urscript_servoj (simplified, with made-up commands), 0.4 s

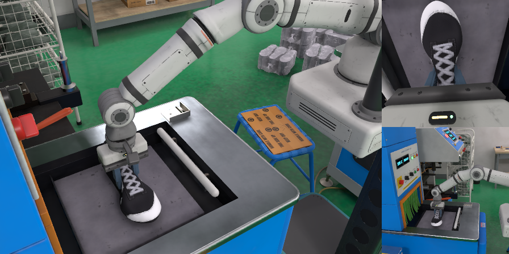R joints -81 72 53 0 55 81, 172 708 841, 0 0 -100, 0 100 0, 33. Torso joints 588. Camera -467 910 1509, 68 -42 -61, -52 -85 0
servoj([-1.4128, 1.2578, 0.9237, 0.0052, 0.9602, 1.4127])
rq_move(179)
set_torso([0.588])

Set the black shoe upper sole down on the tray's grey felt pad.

servoj([-1.4128, 1.2665, 0.9191, 0.0062, 0.9540, 1.4123])
rq_move(86)
